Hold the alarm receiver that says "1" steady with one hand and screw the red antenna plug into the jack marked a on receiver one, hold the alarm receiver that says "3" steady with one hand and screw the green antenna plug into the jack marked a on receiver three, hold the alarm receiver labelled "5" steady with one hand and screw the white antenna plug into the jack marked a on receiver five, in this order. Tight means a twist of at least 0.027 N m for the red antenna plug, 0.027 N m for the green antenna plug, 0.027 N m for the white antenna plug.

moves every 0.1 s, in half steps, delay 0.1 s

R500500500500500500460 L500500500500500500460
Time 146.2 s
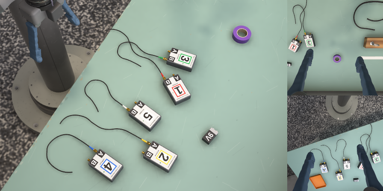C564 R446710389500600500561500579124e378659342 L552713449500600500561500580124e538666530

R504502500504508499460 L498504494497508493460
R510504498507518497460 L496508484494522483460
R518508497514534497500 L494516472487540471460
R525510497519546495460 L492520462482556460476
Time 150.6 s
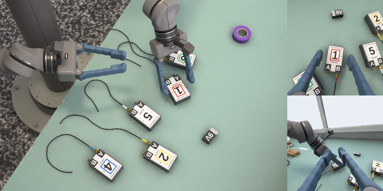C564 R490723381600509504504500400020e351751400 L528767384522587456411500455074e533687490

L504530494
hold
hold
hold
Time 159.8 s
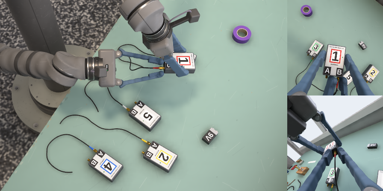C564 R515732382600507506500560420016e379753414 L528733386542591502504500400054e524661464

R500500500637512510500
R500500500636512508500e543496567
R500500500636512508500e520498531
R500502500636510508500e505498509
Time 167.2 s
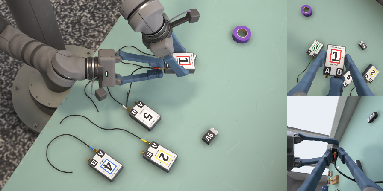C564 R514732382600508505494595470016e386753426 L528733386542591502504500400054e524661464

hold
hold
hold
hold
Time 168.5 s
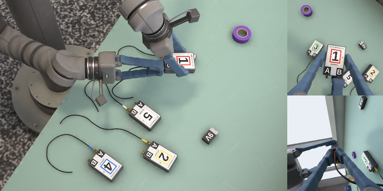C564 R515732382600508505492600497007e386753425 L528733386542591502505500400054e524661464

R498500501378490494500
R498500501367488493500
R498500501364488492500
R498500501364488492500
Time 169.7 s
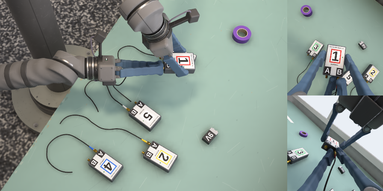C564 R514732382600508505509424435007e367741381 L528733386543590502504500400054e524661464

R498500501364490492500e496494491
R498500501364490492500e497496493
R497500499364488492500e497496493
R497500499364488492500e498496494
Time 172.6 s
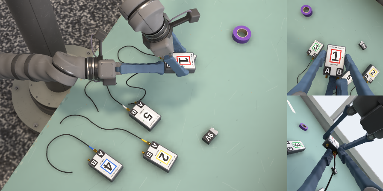C564 R514732382599508506510424436016e373751402 L528733386542591502504500400054e524661464

R500502500640514508500
R500502500642514507500
R500502500642512507500e547498578
R500500500643512509500e531496548
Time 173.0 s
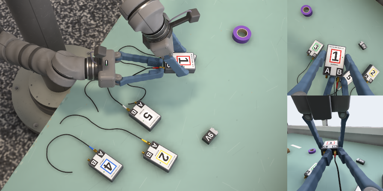C564 R514732382600508505505500400016e382753421 L528733386542591502504500400054e524661464

R500500500641512510500e514498520
R500500500641512510500e505498507
R500500500642512507500e497500497
R500500500642512507500e497500497
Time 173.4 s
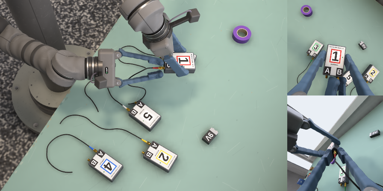C564 R514732382600508505497576435016e386753427 L528733386542591502504500400054e524661464

R500500500642512507500e499500496
R500500500643512509500e500500500
R500500500643512509500e503500501
R500500500642512507500e500500500
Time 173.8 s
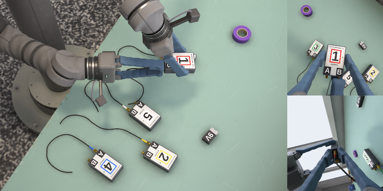C564 R514732382600508505491598516016e386753426 L528733386542591502504500400054e524661464

R500500500642512507500e499500496
R500500500621510507500e495500491
R500500500577506505500e497500493
hold
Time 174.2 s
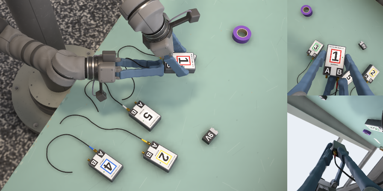C564 R514732382600508505491557582016e386753426 L528733386542591502504500400054e524661464

hold
hold
hold
R500500500500500500484
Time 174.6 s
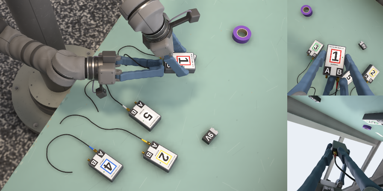C564 R514732382600508505492550586016e386753426 L528733386542591502504500400054e524661464

hold
hold
hold
R500500500496500500500
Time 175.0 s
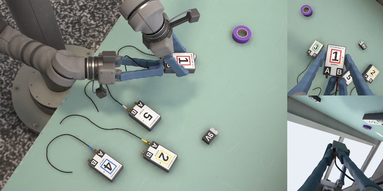C564 R514732382600508505492550586007e386753426 L528733386542591502504500400054e524661464

R500498500461496498500
R500498500414492494500
R498498501377490492500
R498500501362488491500
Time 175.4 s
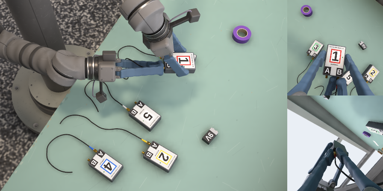C564 R515732382600508505491574567007e383753422 L528733386542591502504500400054e524661464

R498500501358488493500
R498500501358488493500
R498500501358488493500
R498500501360488492500e461460388
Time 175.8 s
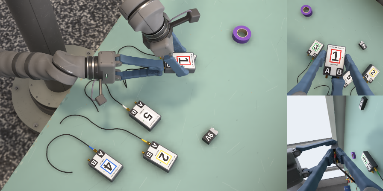C564 R514732382600508505492599486007e374752405 L528733387542591502504500400054e524661465

R498500501360488492500
R498500501360488492500
R498500501358488493500
R497500499358488493500e488464440
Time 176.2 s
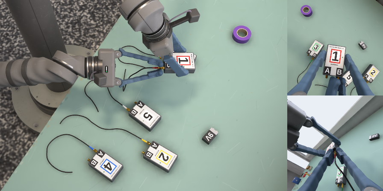C564 R514732382600508505500554416007e368744387 L528733387542591502504500400054e524661465

R497500499358488493500e494480468
R497500499360488492500e496490484
R498500501358488493500e498496494
R497500499358488493500e499498496
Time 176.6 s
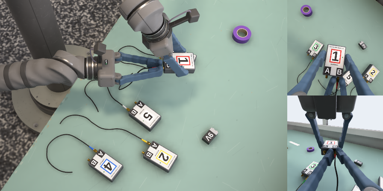C564 R514732382600508505508460409007e367739379 L528733386542591502504500400054e524661464

R497500499358488493500e498500501
R497500499358488493500e498502501
R497500499357488491500e499502503
R497500499357488491500e497498497
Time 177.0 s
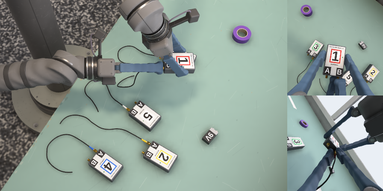C564 R514732382600508505510408462007e367739379 L528733386542591502504500400054e524661464

R497500499359488490500e498496494
R497500499360488492500e499498496
R497500499358490493500e498492488
R497500499360490492500e496480472
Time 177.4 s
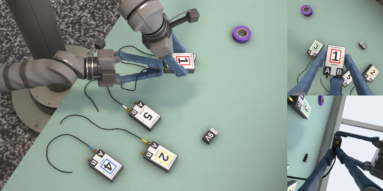C564 R514732382600508505505411546007e366739379 L528733386542591502504500400054e524661464

R497500499397492495500e497476469
R497500499444496498500
R498500501480498499500
hold
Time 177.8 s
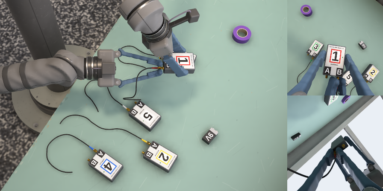C564 R514732382600508505500451587007e366736374 L528733386542591502504500400054e524661464

hold
hold
R497500499503500501510
R497500499503500501509
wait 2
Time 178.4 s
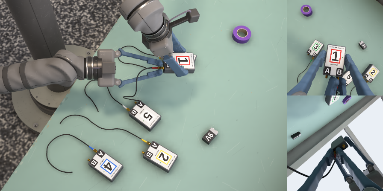C564 R514732382600508505499451587007e366736374 L528733386542591502504500400054e524661464

hold
R502500499502500499500
R502500499519502499500
R504500500563506503500
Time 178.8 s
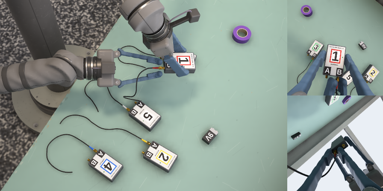C564 R514732382600508505499450587016e366736374 L528733386542591502505500400054e524661464

R503500501607510506500
R503500501633510507500
R500500500640512508500
R500500500642512507500
